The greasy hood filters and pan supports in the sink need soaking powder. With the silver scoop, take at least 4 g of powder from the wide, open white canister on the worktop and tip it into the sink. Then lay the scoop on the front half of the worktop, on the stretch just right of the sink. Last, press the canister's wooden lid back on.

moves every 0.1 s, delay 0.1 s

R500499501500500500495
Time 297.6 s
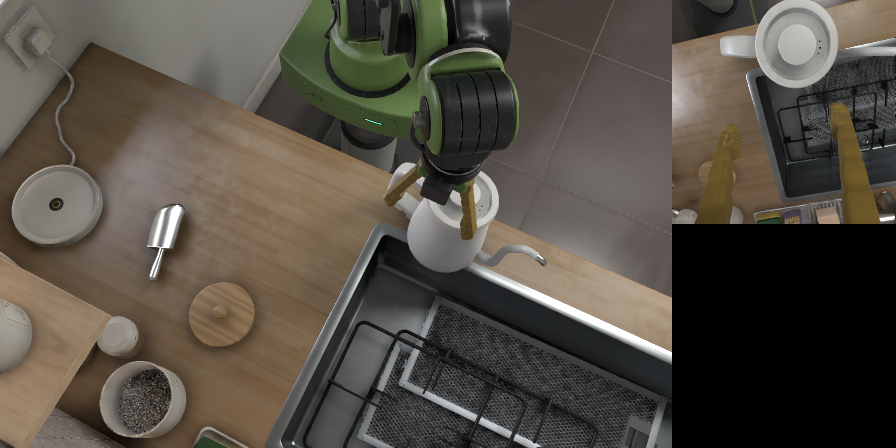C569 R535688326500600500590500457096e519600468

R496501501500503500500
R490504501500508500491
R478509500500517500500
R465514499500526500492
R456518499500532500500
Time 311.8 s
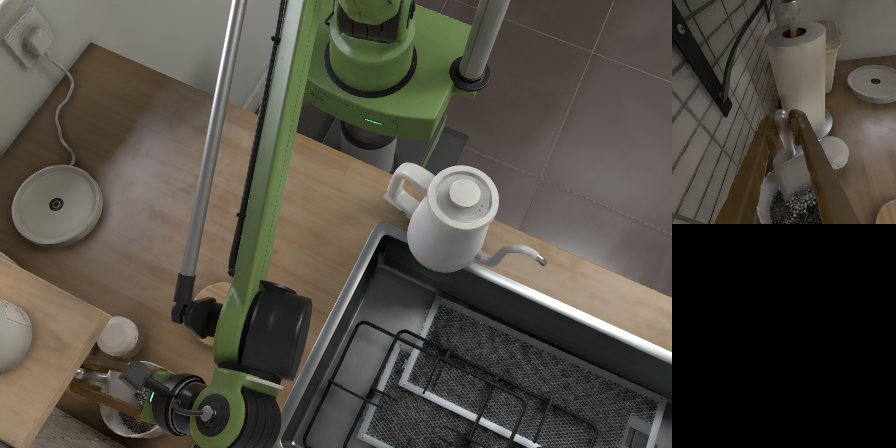C569 R419697273416548524527500596011e506618390

R498495502
hold
R501499501500500500500
R501499501
hold
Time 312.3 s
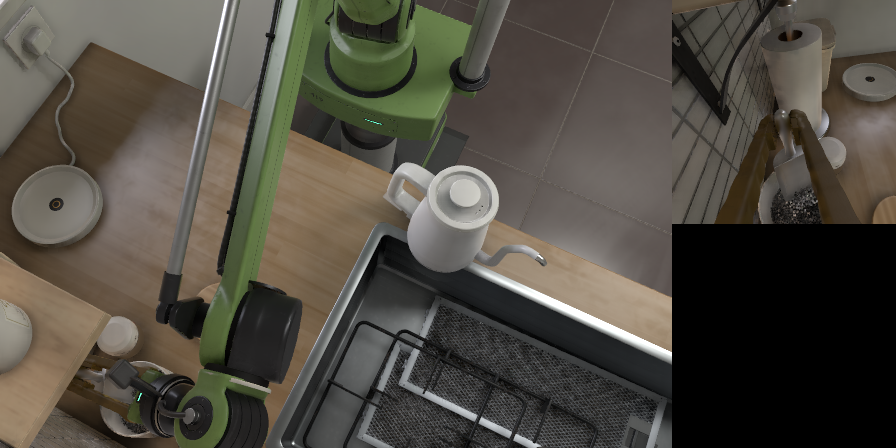C569 R418696274417549525529499596011e506618390

hold
hold
hold
hold
hold
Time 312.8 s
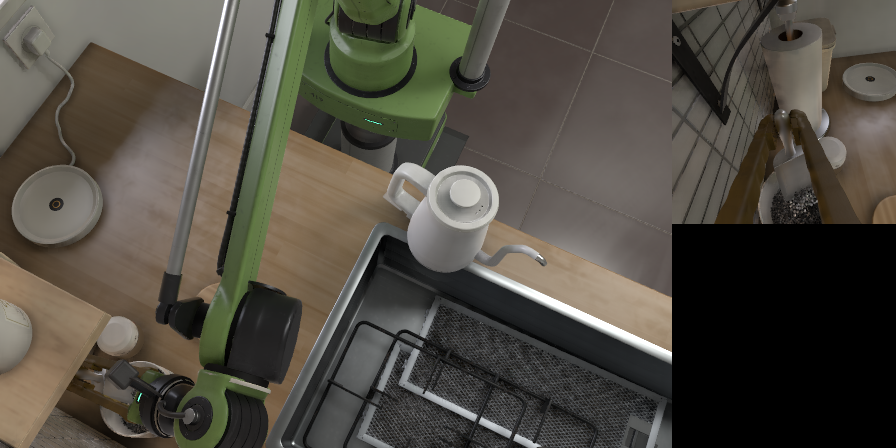C569 R418696274417549525529499596011e506618390

hold
hold
hold
R501498501
R502496501500500499500
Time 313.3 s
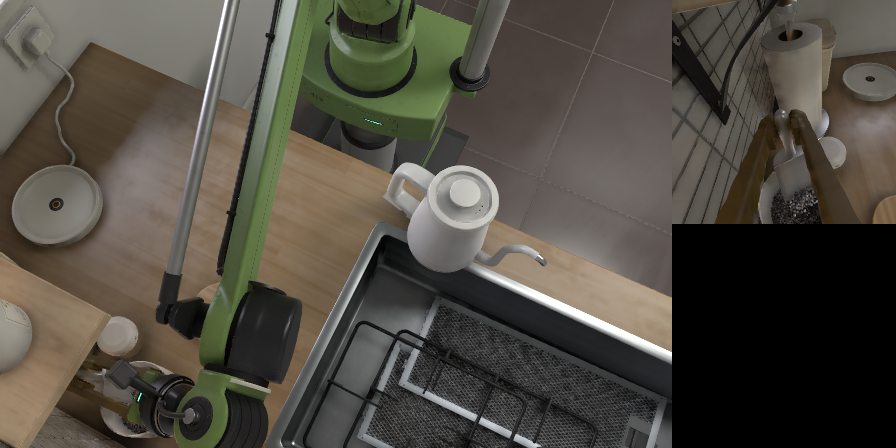C569 R418696274417549525529499596011e506618390

R506494500499499498500
R513492498499498498500
R521491497499498497500
R530494495500498497500
R537496494500497497500
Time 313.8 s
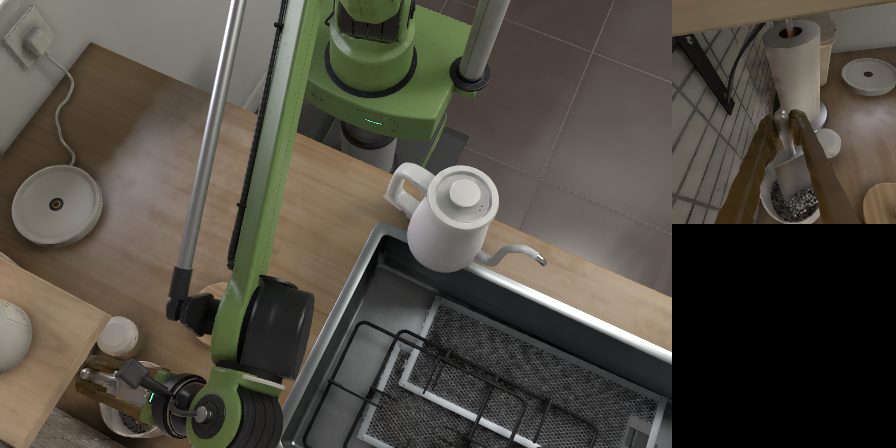C569 R426693272419553523526499597011e509616392

R542498493500497497500
R543499493499497497500
R543500492499497497500
R544499492500498497500
R543500493500498497500
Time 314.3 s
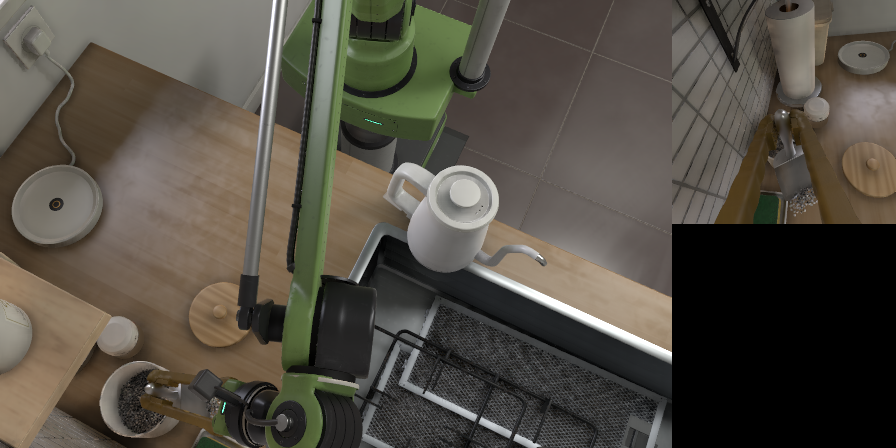C569 R449693267420557518520498598011e516615393

R543500493500497497500
R541501494499497496500
R537504495497497494500
R529508498495496492500
R523511501493495490500
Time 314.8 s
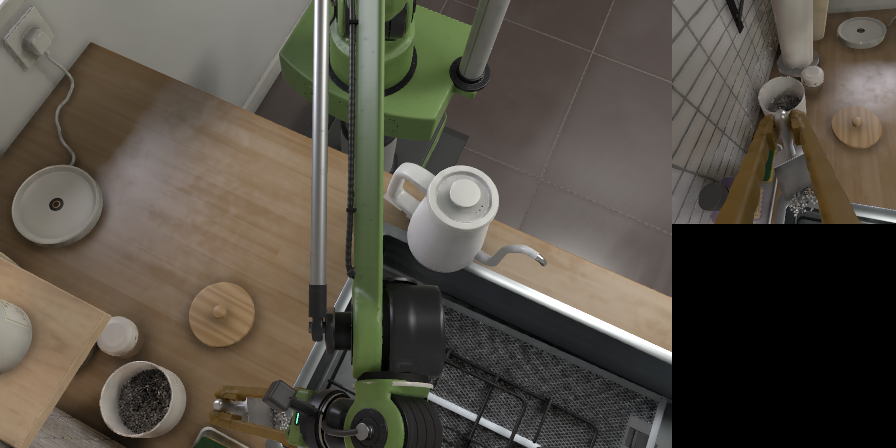C569 R469696263424564510514501599011e521614395

R516515502490495487500
R512518503488495486500
R509518504488494487500
R509516503487492489500
R508515502486491492500
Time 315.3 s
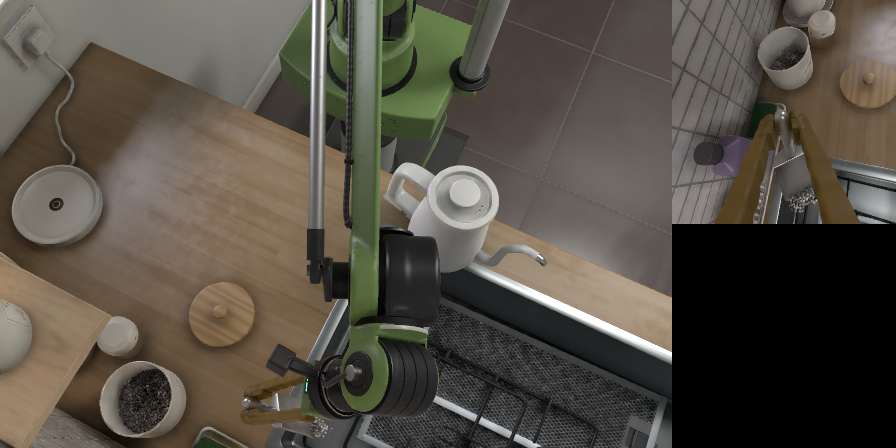C569 R476706264441579485504522598011e520608408

R507513502485490494500
R506512501484489496500
R505511501484489498500
R506511501484489499500
R506511500484489498500
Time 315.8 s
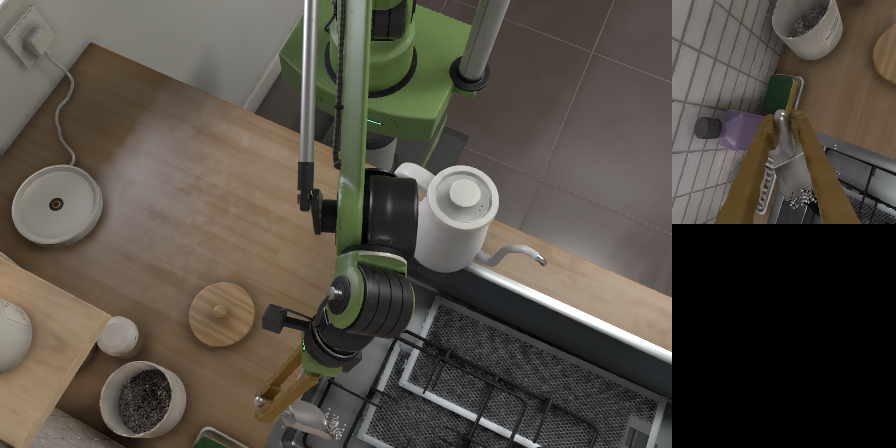C569 R479713264450574455489546588011e520603422

R506511500484489498500
R506511500484489499500
R506511500484489499500
R505510501484488498500
R506510501484488498500
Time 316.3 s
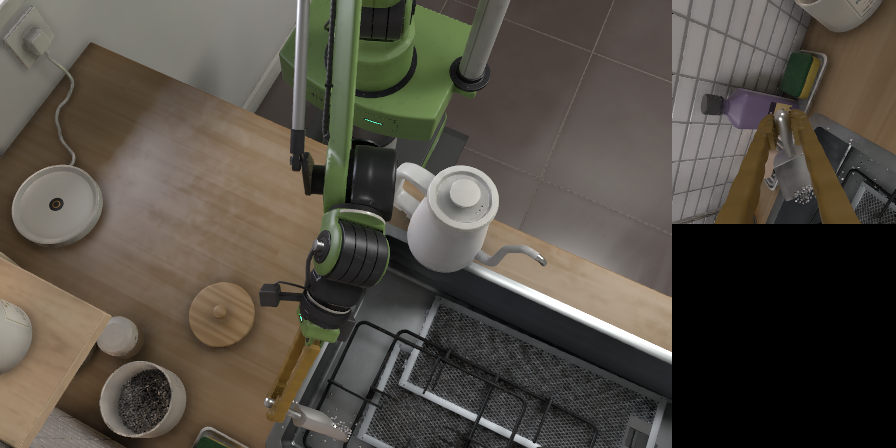C569 R482720263464557426474570567011e518602426

R506510501485489499500
R506510501486491499500
R504508501488492499500
R504505501492494499500
R503502501495496499500
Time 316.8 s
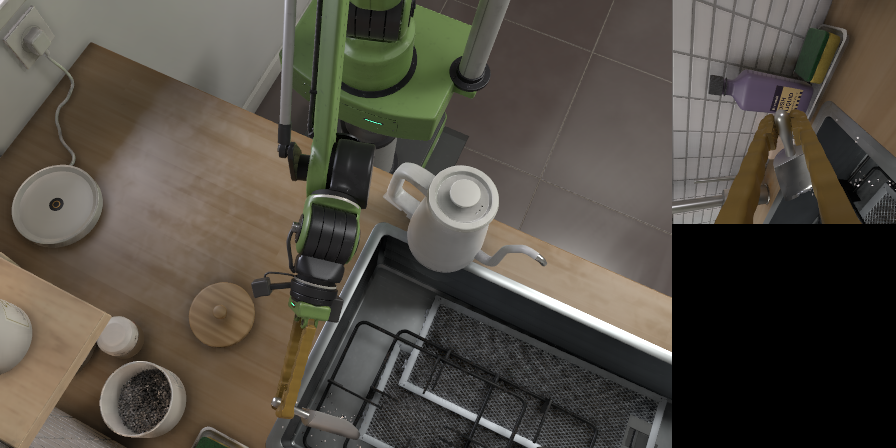C569 R484725263478537410466583543011e515605419

R502500502
hold
hold
hold
hold
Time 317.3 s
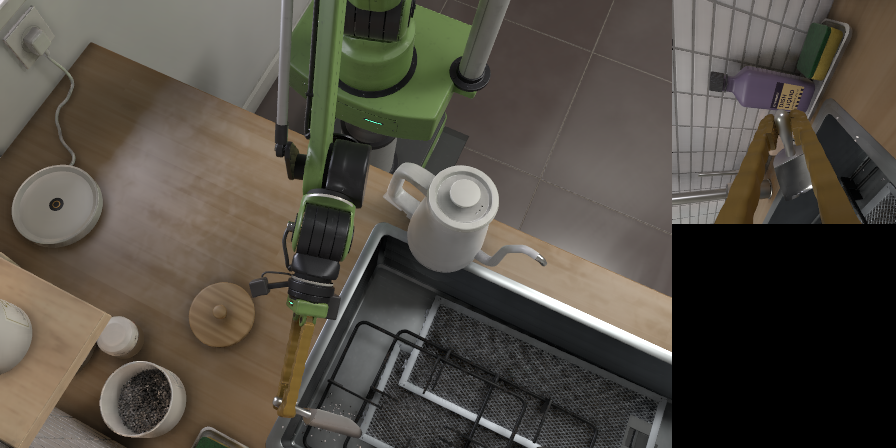C569 R484725264479536409466584541011e515605418

hold
R498498505502501498500
R494497512506503496500
R488496522511506493500
R483495530514508490500
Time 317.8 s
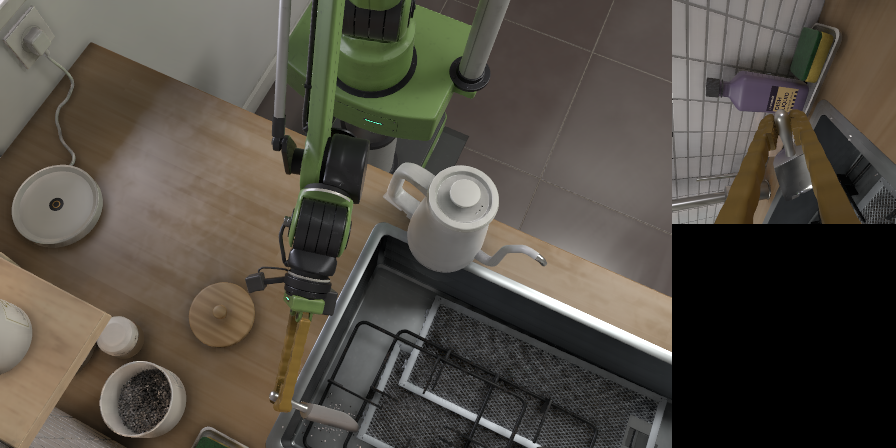C569 R481725268478545413473582550011e516603425

R479495535517509489500
R479496537518509489500
R481499540519509489500
R483502543520507489500
R485507547521504489500
